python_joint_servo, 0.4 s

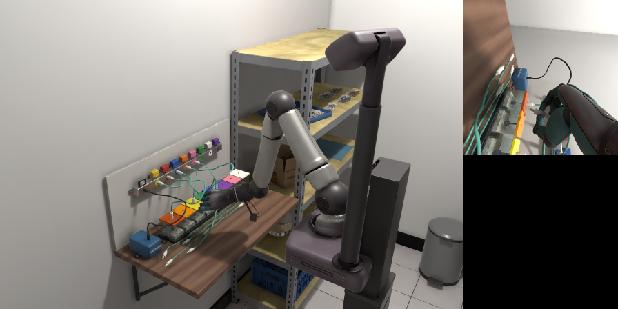R joints 14 43 3 124 -52 -65 -51, 555 57 996, 86 1 -51, 13 96 23, 0, tips 18 35 106, 19 56 108, 7 45 63, -10 43 56, -22 42 51. Torso joints 760. Base. Camera -328 1153 1854, 51 -76 -41, -83 -56 0
arm.servo_j([0.239, 0.757, 0.054, 2.173, -0.911, -1.141, -0.890])
arm.gripper.move(0.000)
arm.move_thumb(0.018, 0.035, 0.106)
arm.move_index(0.019, 0.056, 0.108)
arm.move_middle(0.007, 0.045, 0.063)
arm.move_ring(-0.010, 0.043, 0.056)
arm.move_little(-0.022, 0.042, 0.051)
torso.move(0.760)
base.move(0.000, 0.000, 0.000)

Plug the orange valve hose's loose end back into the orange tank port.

arm.servo_j([0.174, 0.926, 0.030, 1.870, -0.863, -1.160, -1.085])
arm.move_thumb(0.020, 0.052, 0.096)
arm.move_index(0.023, 0.040, 0.098)
arm.move_ring(-0.010, 0.042, 0.056)
